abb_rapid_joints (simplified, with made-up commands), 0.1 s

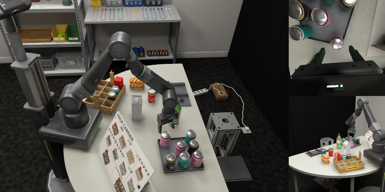R joints -11 47 82 0 51 63, 593 39 156, 0 0 -100, -78 -62 0, 76. Torso joints 478. Base. Camera 649 -879 1184, -15 74 -65, 98 22 2
MoveAbsJ [-11.2,47.2,82.0,-0.1,50.6,62.7], v10, fine, tool0;
g_MoveTo 75.9;
Set_torso [477.8];
Set_base [0.0,0.0,0.0];

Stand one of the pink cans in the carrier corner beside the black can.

MoveAbsJ [-11.2,48.1,82.2,0.0,49.5,62.6], v40, fine, tool0;
Set_base [0.0,-0.1,0.0];
